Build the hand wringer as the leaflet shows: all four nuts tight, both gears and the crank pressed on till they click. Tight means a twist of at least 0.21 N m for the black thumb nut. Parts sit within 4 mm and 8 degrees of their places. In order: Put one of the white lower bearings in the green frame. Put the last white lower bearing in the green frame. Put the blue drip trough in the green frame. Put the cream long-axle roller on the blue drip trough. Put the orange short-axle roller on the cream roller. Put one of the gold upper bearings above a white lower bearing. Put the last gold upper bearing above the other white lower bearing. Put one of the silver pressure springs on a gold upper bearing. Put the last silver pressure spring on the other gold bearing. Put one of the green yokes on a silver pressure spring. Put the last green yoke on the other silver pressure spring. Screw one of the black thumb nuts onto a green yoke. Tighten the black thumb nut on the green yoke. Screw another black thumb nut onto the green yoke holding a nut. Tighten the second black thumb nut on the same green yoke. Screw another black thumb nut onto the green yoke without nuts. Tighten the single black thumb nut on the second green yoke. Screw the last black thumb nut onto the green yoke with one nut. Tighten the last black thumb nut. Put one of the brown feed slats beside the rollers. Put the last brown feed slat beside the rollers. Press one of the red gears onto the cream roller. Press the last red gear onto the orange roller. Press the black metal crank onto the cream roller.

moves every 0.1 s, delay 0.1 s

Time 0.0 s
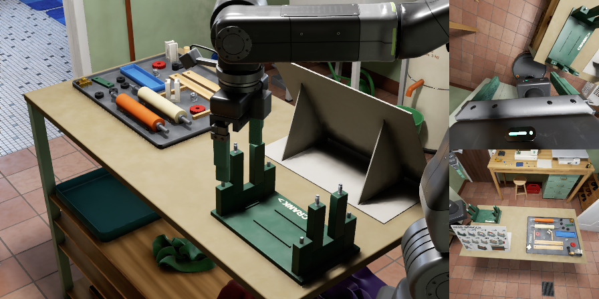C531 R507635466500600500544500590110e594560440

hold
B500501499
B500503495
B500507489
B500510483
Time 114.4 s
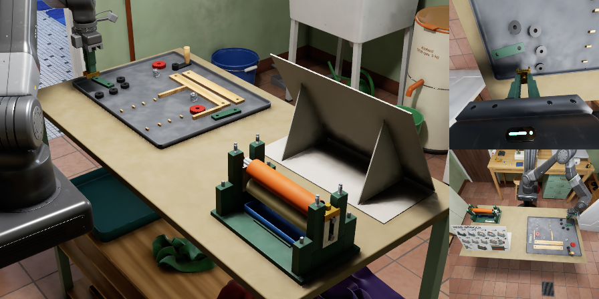C531 R402701703500600500559500419013e386587631

R533486457
R534486456
R533486457
R533486457
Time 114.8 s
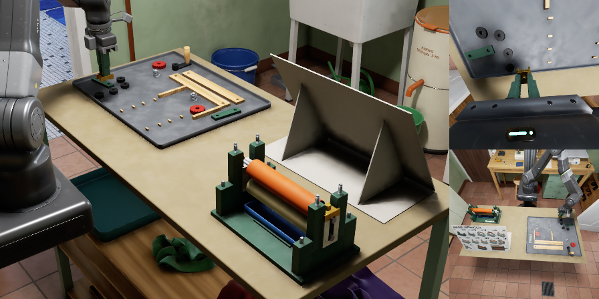C531 R417696684500600500559500419013e392577617

R533487457500499500500
R533487456
R533487456
R534486457499500499500
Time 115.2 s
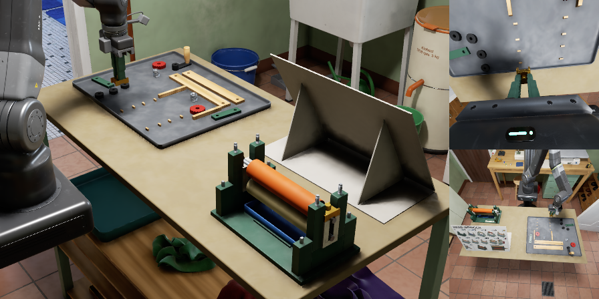C531 R431690665499600501560501420013e398570604

R534486457
R533487457
R533487457
R534487457
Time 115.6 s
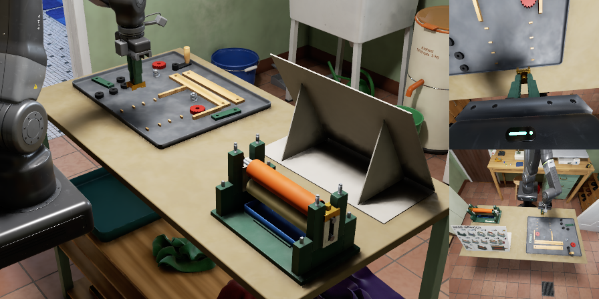C531 R445685646500600500560500420013e401566592

R534487457
R533487457
R533487457
R534487457
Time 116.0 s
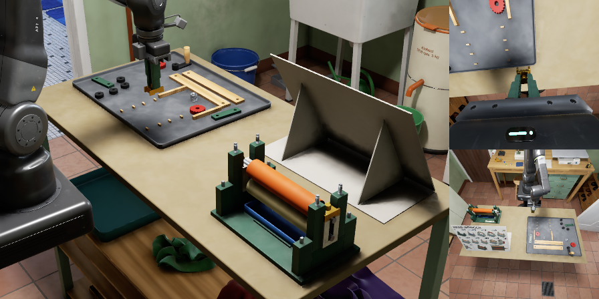C531 R461679625500600500560500420013e403563581

R534487457
R534487457
R534487458
R534487458
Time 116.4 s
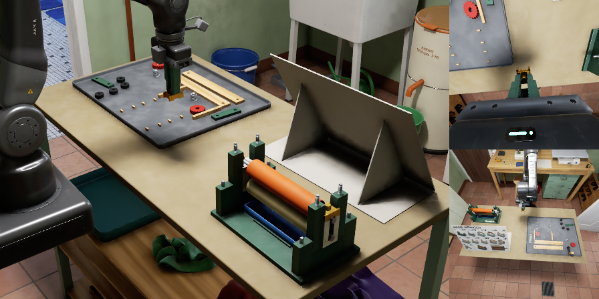C531 R473674608500600500560500420013e405562575

R534487458
R534487457
R534487457
R534488458
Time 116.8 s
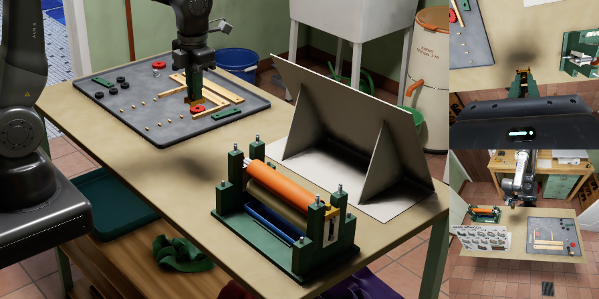C531 R487669589500600500560500420013e410563571

R534489458499499500500
R535491457
R535494456
R534500457
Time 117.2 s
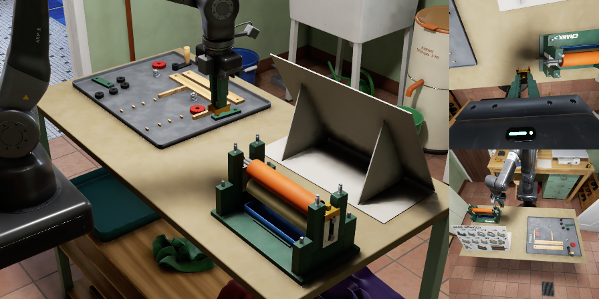C531 R502665570499600500560500420013e419565567

R532506459
R525516468
R516523479
R507521491
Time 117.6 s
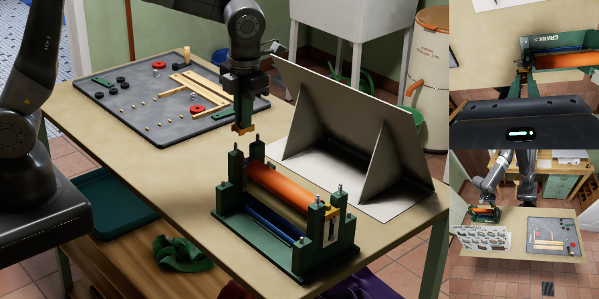C531 R513672556499600500560500420013e431570564

R501514498
R499506500
hold
hold
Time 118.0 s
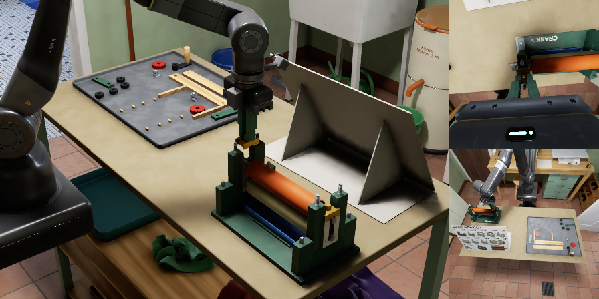C531 R513676555500600499560500420013e434571564

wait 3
R497499501
R497499502
hold
hold
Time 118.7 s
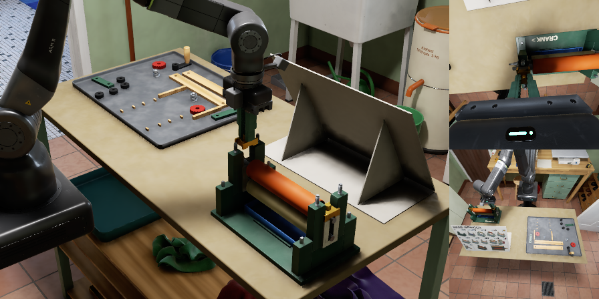C531 R513676556500600499560500420013e433571564

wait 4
R499502500
R499505500
R498507500
R498507500
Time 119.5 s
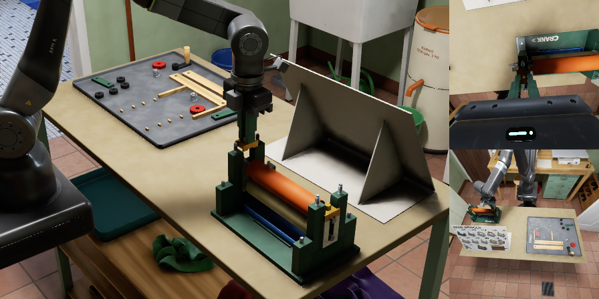C531 R513679556500600499560500420013e435571564

R499510500
R499513500
R498515500
R498515500
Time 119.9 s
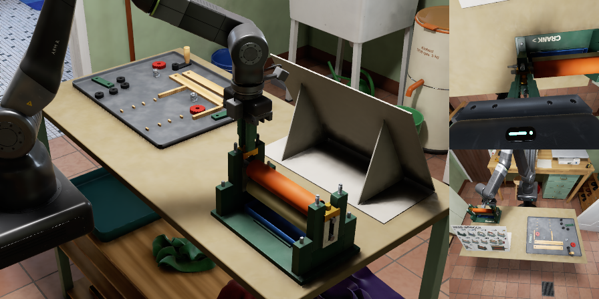C531 R513684556500600499560500420013e437573564

R498511500
R498505500
R498501500
hold
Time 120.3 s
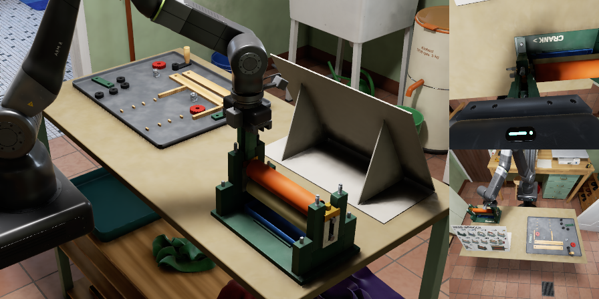C531 R513688556500600500560500420013e439574564

hold
R498499500500500500510
R498499500500500500508
hold
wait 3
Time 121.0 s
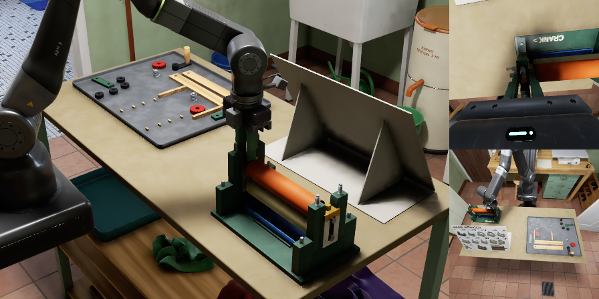C531 R513688556500600500560500420021e439574564

hold
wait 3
R499485500
R497471503
R489474518
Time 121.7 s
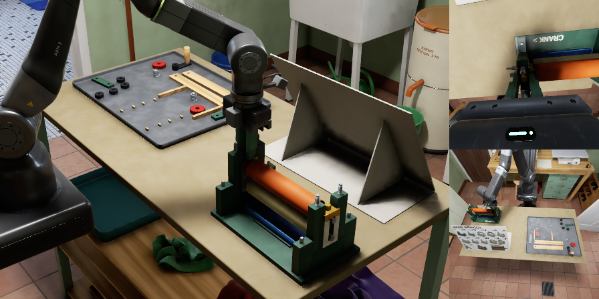C531 R513684556500600500560500420021e436572564

R480488536500500500503
R475499545
R474505546500501500504
R474508546
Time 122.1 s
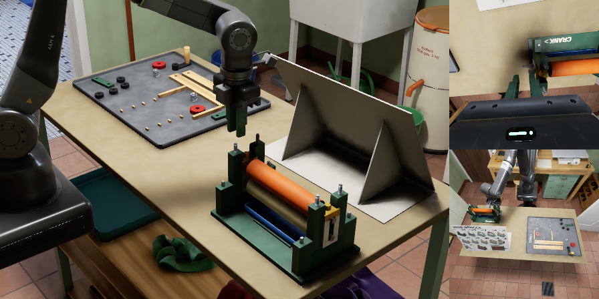C531 R505680571500600499560499420024e428569570

R474509546
R475510545
R475511545501500500503
R476511546501501500500
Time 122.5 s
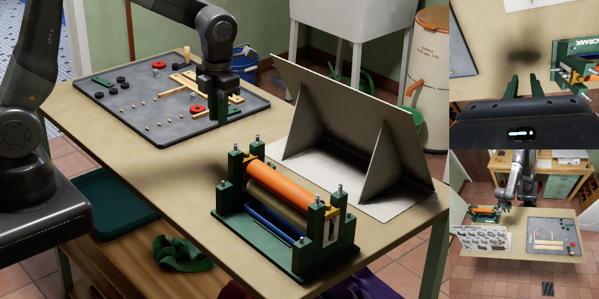C531 R495684591500600499560499420028e423568578

R478510547
R481510548
R483511548501500500504
R485511549
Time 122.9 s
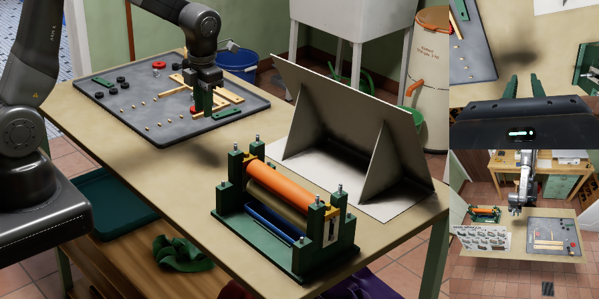C531 R487689612500600499559499419032e422570587

R487510550501501500500
R490510551
R491510550500501500503
R492510550
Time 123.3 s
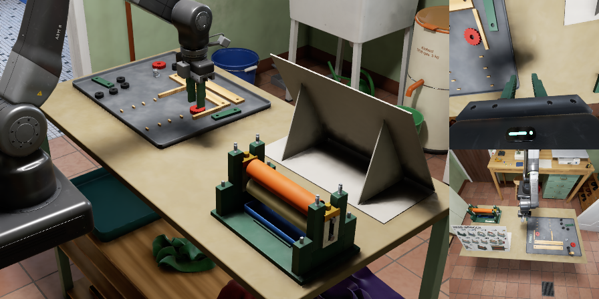C531 R482694635500600500558499419035e423575599

R493509551
R494510551
R495510550501500500503
R495510550
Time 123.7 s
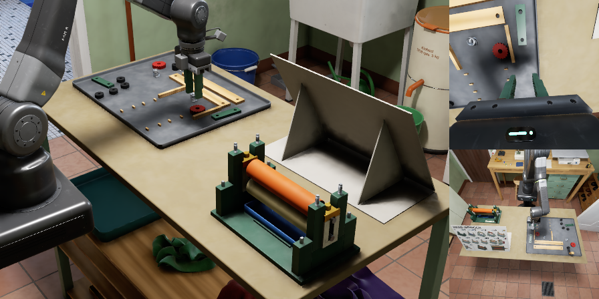C531 R480699657500600499558499418038e425583613

R495511550501501500500
R495512550
R496513548
R496514541
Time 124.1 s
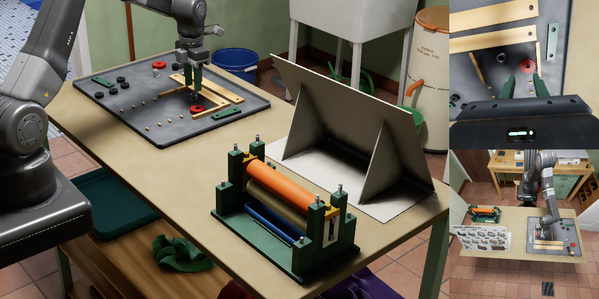C531 R478704680500600499557499418038e426594627

R497514531501500500503
R498512517
R499510505
R500505500
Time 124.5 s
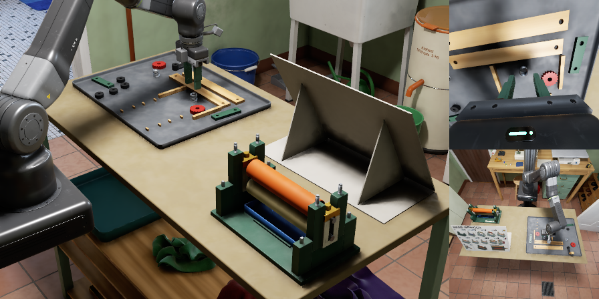C531 R478710691500600500557500418041e426601633

hold
hold
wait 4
R500499498
R501499497
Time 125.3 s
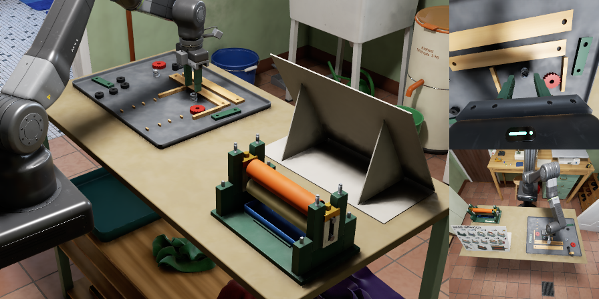C531 R478711691500600500557500418041e427601633

hold
hold
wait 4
R499508499
R499516499
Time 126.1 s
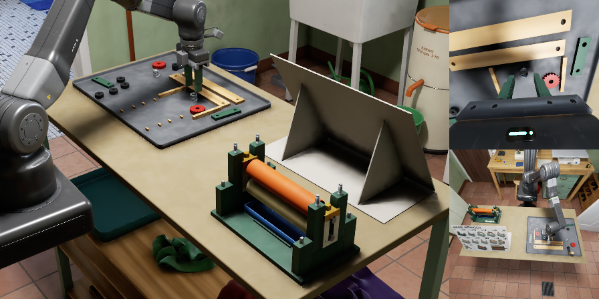C531 R478711691500600500557500418041e427601633

R500517499
R500512499
R500508499
R500504499
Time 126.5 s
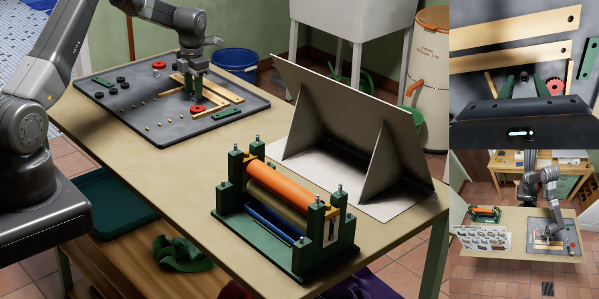C531 R478718691500600500557500418041e428604636

R500501499
hold
R499499499500501500460
hold
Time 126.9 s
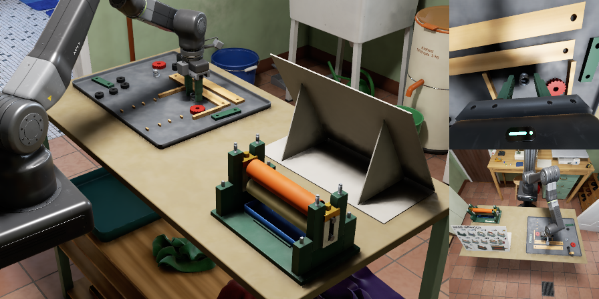C531 R478719691500600500557500418041e428605636

R500499499
hold
hold
hold
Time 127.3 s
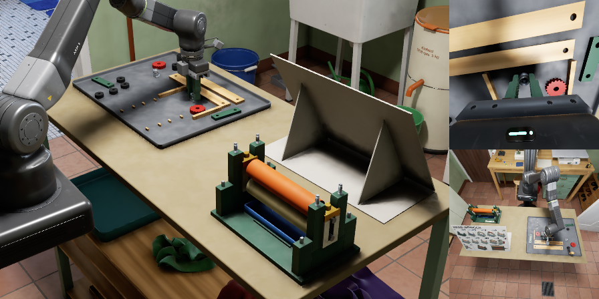C531 R478719691500600500556500417021e428605636

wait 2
R503486492
R506474482
R512472468500499500500
R518478456
R521481451
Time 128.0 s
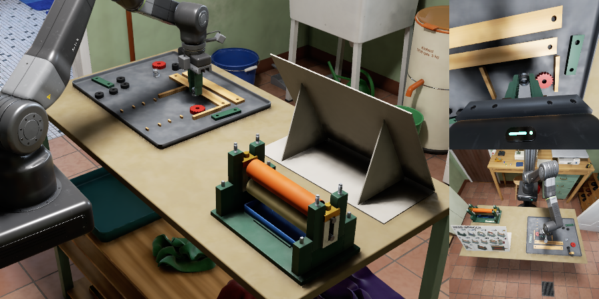C531 R482710682500600500557500418021e429595626

R521483450
R520484450
R520485449
R521486449500499500500
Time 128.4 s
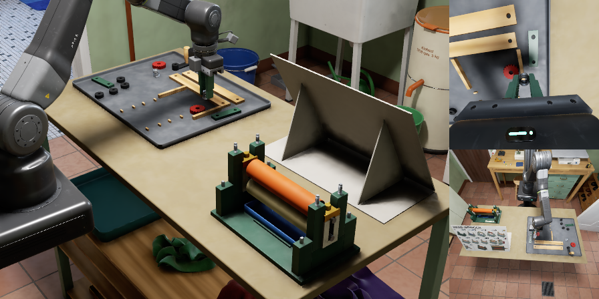C531 R490703660500600500557500418021e432587613

R521486449
R520486449
R520486449
R520486450
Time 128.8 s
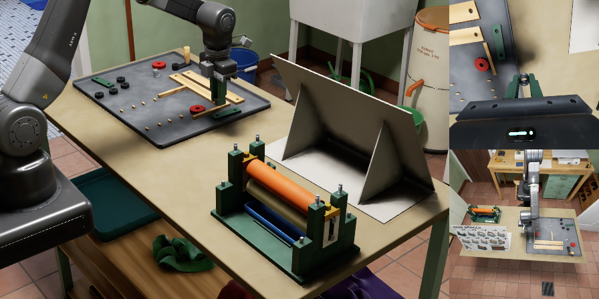C531 R499697637500600501558500418021e435581601

R521487450
R521487449499499500500
R520487449
R520486450
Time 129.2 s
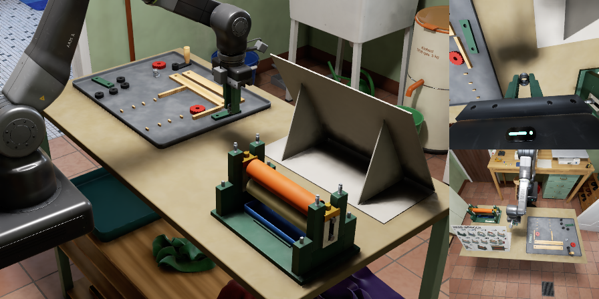C531 R508692615500600500558500419021e438578589

R520486450
R520486450
R520486450
R521486450500499499500
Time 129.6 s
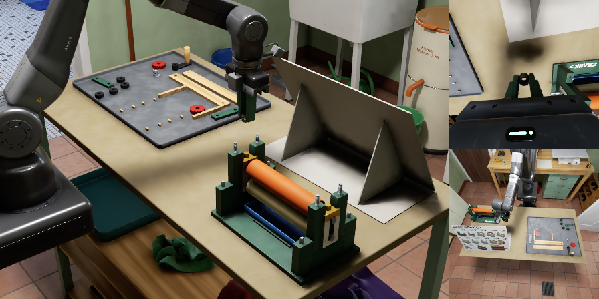C531 R517686593500600500558500419021e440577579

R520487450
R520486450
R520486450
R520487450
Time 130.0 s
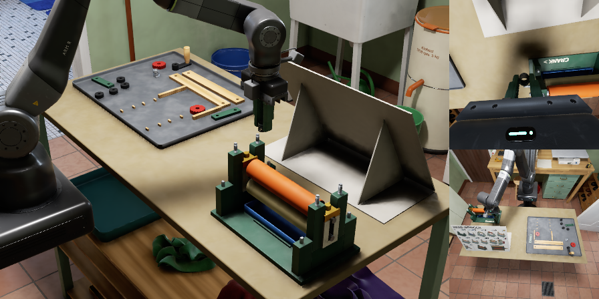C531 R525680571500600500559500419021e444577570

R520487450
R520487451499499500500
R519486451
R519487450
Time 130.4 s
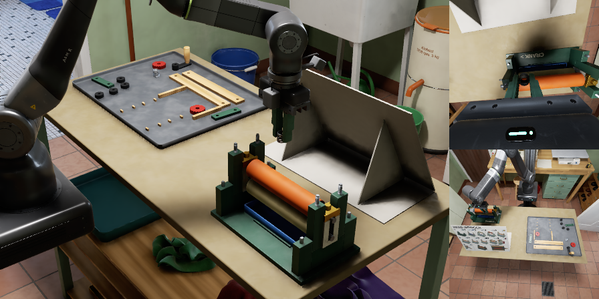C531 R534675549500600500560500420021e450581560

R520488449
R520491450
R520493450
R520498450
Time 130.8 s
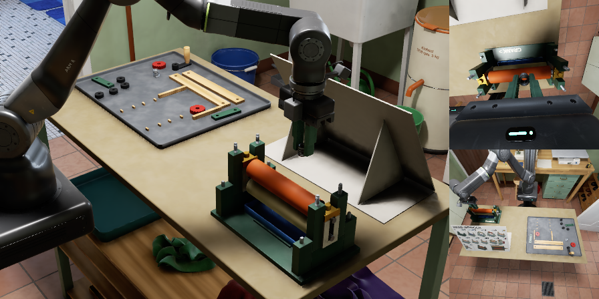C531 R543670526500600500560500420021e458588550

R519505452500499499500
R515516462
R509523474
R504521488
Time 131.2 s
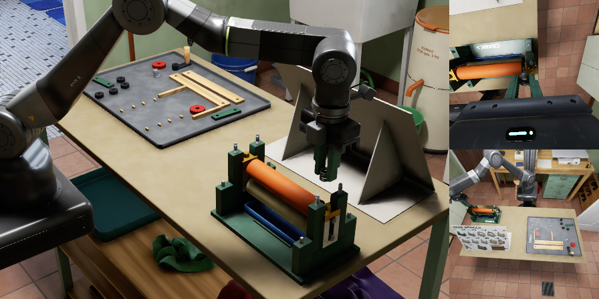C531 R551675507500600500561500421021e467598541

R500514497
R498506500
hold
hold
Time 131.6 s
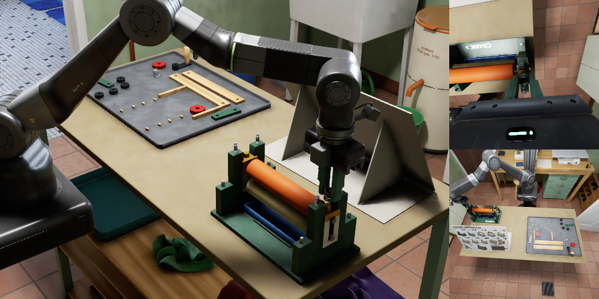C531 R551680506501600500561500420021e468600541

hold
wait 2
R498499502
hold
hold
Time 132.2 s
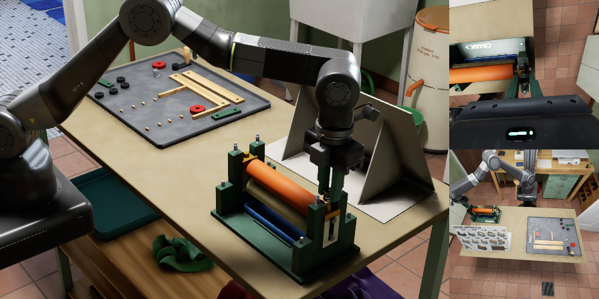C531 R551680506500600500561500420021e467599541

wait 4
R498502500
R498505500
R499507500
R499507501
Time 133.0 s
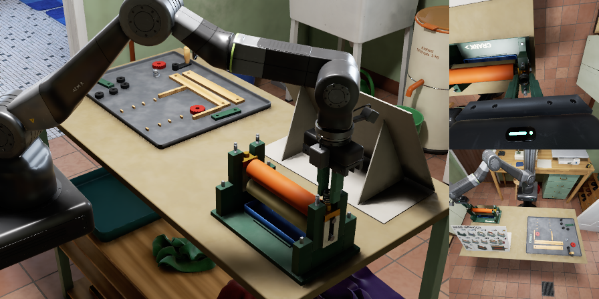C531 R551682506501600500561500420021e468600541

R498507501
R498506500
R499505500
R499503500
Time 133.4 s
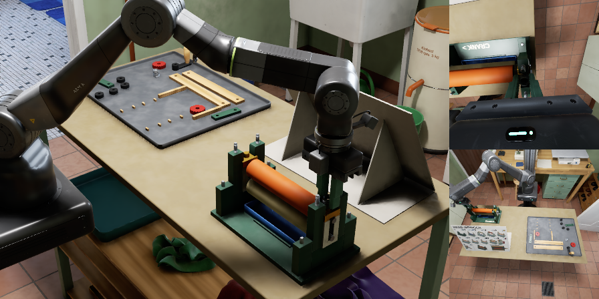C531 R551685506501600500561500420021e469601541

R498501500
hold
hold
hold
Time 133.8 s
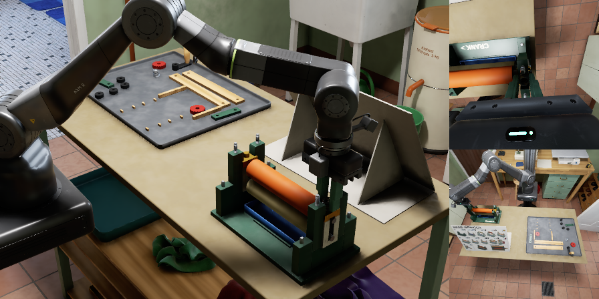C531 R551686506500600500561500420021e469601541

R499499501500500500510
R499499501500500500508
hold
hold
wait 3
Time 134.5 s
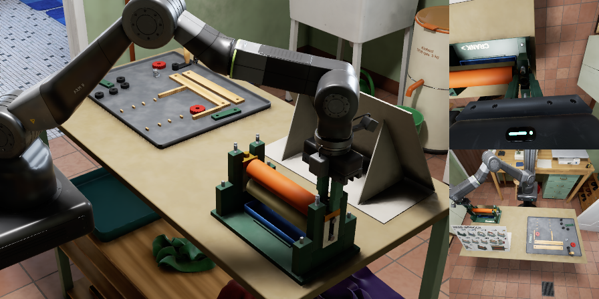C531 R551686506500600500561500420021e469601541

hold
hold
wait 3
R498484500
R497468503
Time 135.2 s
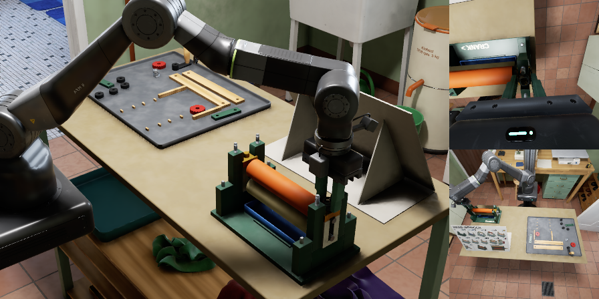C531 R551686506500600500561500420029e468600541

R491461515
R485465530
R479476541
R476487547
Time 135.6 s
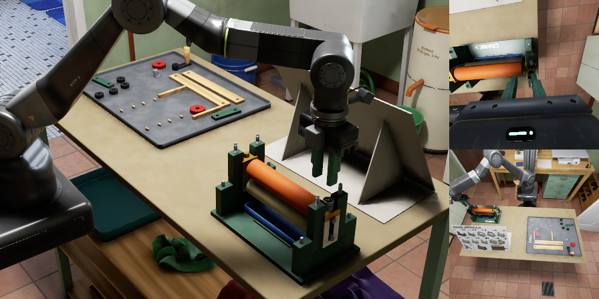C531 R547671515501600500561499420029e460590547

R475496549
R475500549500501501503
R475504549
R475506549
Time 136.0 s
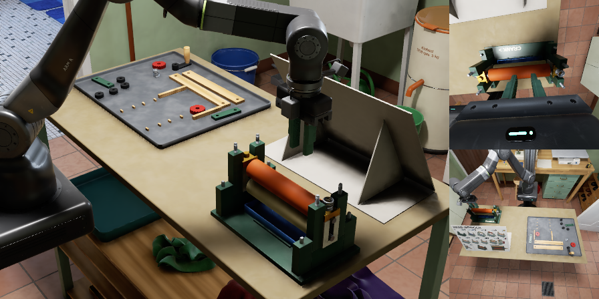C531 R537670536500600499560500420029e450581558

R474507549
R474507548
R475507548
R475507549
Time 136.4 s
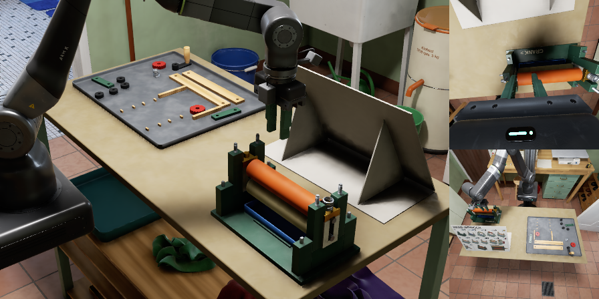C531 R527673558500600499560500420032e442576566

R475508549
R475508549
R475507548501501500500
R475508548
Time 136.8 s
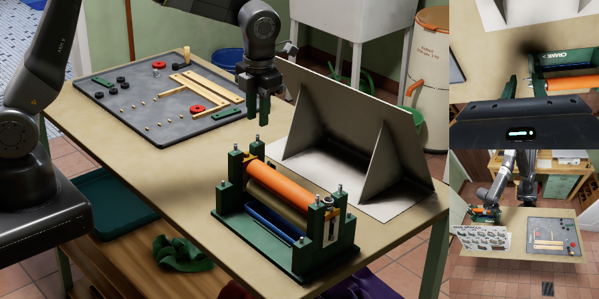C531 R517677580500600499560500420032e436573575

R474508548
R475507549500500500503
R475507548
R475508548
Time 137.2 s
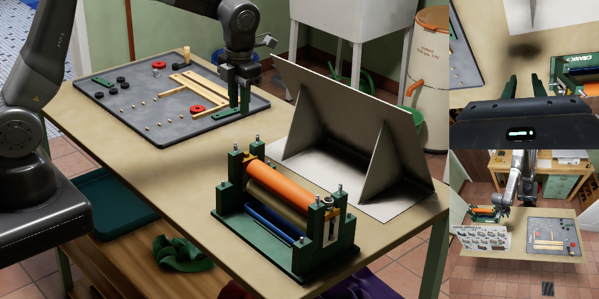C531 R507681601500600499559499419032e431573583

R475508548
R476508548501501500500
R476508548
R475508548
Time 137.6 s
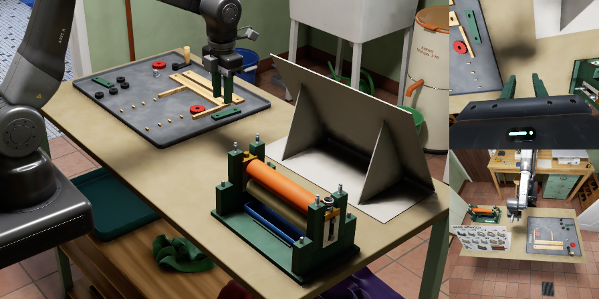C531 R498685623500600500558500419035e428574592

R475508548
R476508548
R476508548
R475509548500500500503
